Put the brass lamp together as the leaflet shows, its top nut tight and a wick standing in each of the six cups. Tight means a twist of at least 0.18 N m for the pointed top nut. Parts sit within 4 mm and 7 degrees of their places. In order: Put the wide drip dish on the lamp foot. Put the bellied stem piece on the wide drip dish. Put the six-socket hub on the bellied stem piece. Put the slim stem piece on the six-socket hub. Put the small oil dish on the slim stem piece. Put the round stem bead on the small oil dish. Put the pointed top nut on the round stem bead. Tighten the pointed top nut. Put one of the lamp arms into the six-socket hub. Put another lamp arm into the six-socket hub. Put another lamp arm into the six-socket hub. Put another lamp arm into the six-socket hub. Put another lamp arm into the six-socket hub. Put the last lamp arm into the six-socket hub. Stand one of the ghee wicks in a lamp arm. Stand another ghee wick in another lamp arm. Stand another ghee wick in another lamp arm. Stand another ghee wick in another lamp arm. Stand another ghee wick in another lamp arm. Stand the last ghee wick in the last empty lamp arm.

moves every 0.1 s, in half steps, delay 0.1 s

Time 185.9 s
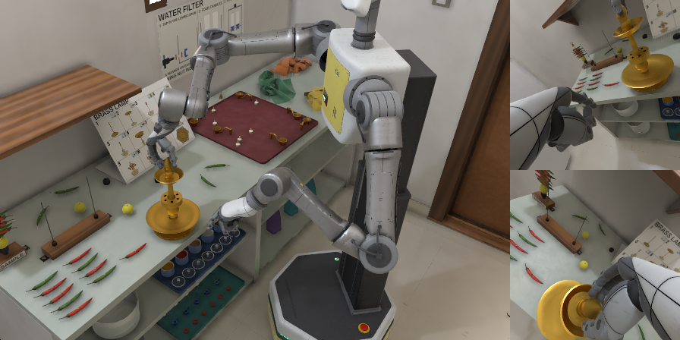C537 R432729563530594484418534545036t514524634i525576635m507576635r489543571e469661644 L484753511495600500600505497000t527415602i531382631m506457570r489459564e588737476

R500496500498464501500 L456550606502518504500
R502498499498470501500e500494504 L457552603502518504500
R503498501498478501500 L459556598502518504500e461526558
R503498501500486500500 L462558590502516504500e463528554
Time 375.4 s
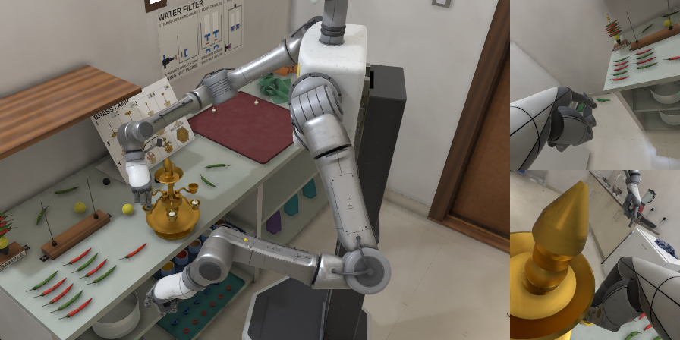C537 R415759549502600501525501403000t517540635i518555635m507547573r489544565e474689622 L452747434500600500600500496000t527415602i531381631m506457570r489459564e565706432

hold
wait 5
Rt501506499
Rt500502499i500499500
Rt500500499i500501500
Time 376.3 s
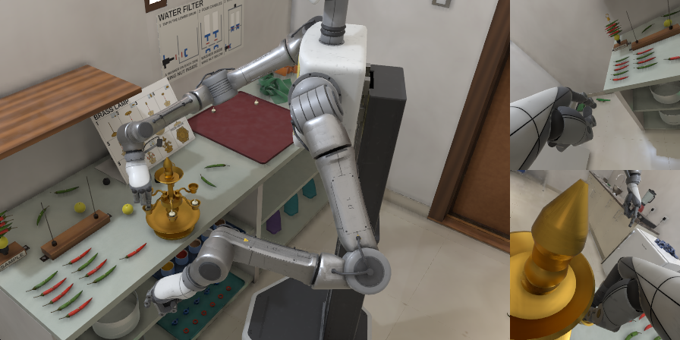C537 R415759549502600501525501403000t517540635i518555635m507547573r489544565e474689622 L452747434500600500600500496000t527415602i531381631m506457570r489459564e565706432

Rt500500499
Rt500499500i500501500
Ri499503501
Rt500499500i499506502
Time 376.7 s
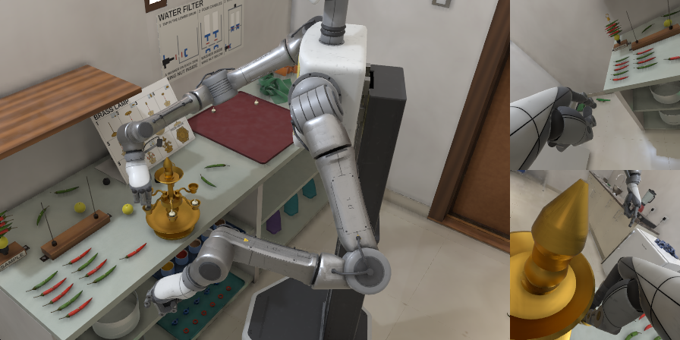C537 R415759549502600501525501403000t516537635i518554635m507547573r489544565e474689622 L452747434500600500600500496000t527415602i531381631m506457570r489459564e565706432

Rt499496499i498511501m500500502r500500502
Rt499494499i498511500m500500504r500499504
Rt499497500i499507499m500500505r500499505
Rt500500501i500503499
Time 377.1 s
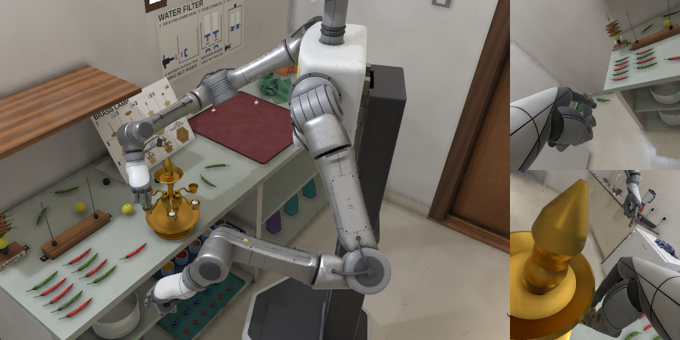C537 R415759549502600501525501403005t516533634i517563636m507547576r489544567e474689622 L452747434500600500600500496000t527415602i531381631m506457570r489459564e565706432

Rt500503500m500500502r500500502
Rm500500501r500500501
Rt501503499m500500501
Rt500502500r500500501
Ri500499500
hold
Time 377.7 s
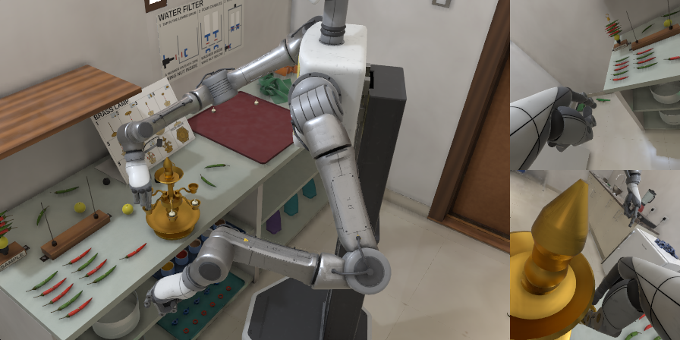C537 R415759549502600501525501403004t516536634i517565635m507547580r489543571e474689622 L452747434500600500600500496000t527415602i531381631m506457570r489459564e565706432

R501496502t500498500i500502500
R499480498t499497500i499503500
R495458494e486476498
R482444475499504498500e479464479
R479442455499510498500e478464462
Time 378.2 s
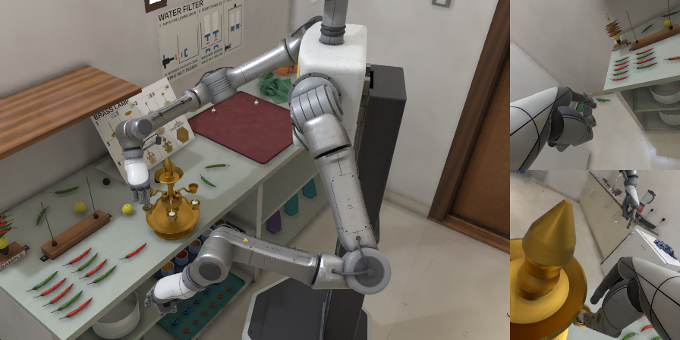C537 R414755548502600501525501403007t516534634i517567635m507547580r489543571e472687622 L452747434500600500600500496000t527415602i531381631m506457570r489459564e565706432

R523460445499524498500
R578482444501540497500
R612496451498550496500
R623498456496552495500
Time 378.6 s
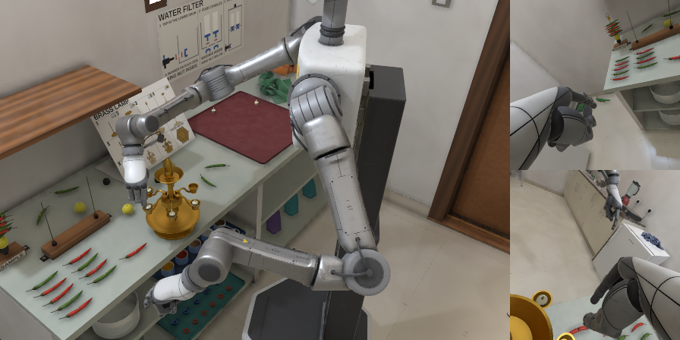C537 R422746535504600501502501400008t516533634i517567635m507547580r489543571e475691628 L452747433500600500600500496000t527415602i531381631m506457570r489459564e565706432

R626500477497554495500e572586542
R624502502497558495500e591598540
R613504540496558495500e608594552
R602506572496554495500
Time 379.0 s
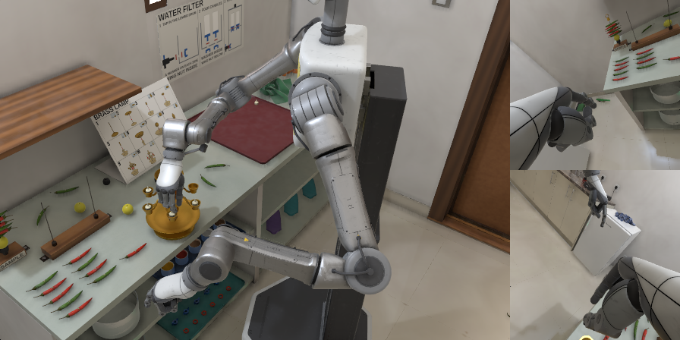C537 R445746531507600497466500406008t516533634i517567635m507547580r489543571e488705635 L452747434500600500600500496000t527415602i531381631m506457570r489459564e564706432

R587506594497550495500
R577508605498546496500
R565510613500544496500
R554510616500544496500
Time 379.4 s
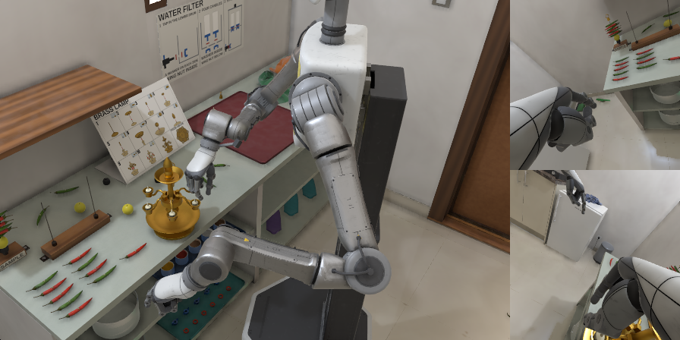C537 R464747550507599491432498426008t516533634i517567635m507547580r489543571e514720650 L452747434500600500600500496000t527415602i531381631m506457570r489459564e564706432

R540512620498544496500
R526512627498546496500
R511512629498544496500
R500514630499542498500
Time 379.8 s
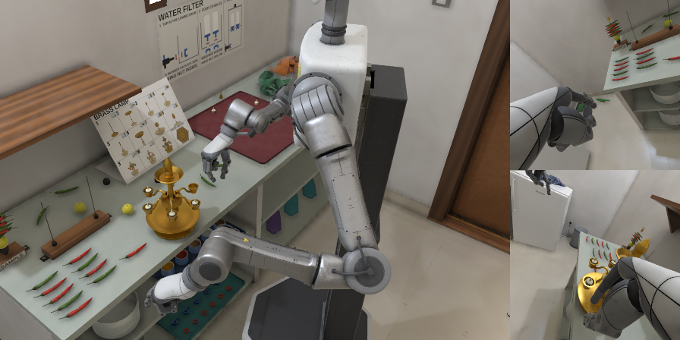C537 R472749575506599485411499453008t516533634i517567635m507547580r489543571e541723664 L452747434500600500600500496000t527415602i531381631m506457570r489459564e564706432

R496514630499542498500
R497514631499542498500e577472544
R496514630499542498500e572470537
R496514630498542501500e568472528
